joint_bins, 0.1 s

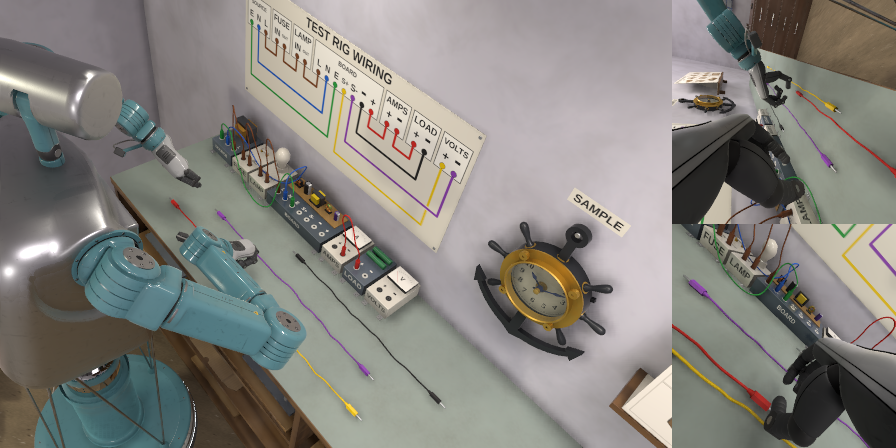R joints 58 37 -90 132 10 -94 90, 388 -105 36, 6 0 -100, 100 1 6, 10, tips 17 29 106, 18 65 107, 6 43 74. L joints 77 68 -89 138 50 -39 -19, 413 154 136, 56 1 -83, -1 100 0, 16, tips 15 -25 125, 15 -69 126, 7 -43 74. Torso joints 296. Base. Camera -82 -793 1136, 52 44 -73, 74 -65 13

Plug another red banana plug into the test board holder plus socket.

124 128 125 123 121 132 129 26 128 128 128 128 128 128 128 128 128 128 128 128 128 128 128 128 42 128 128 128 128 128 128 128 128 128 128 128 128 128
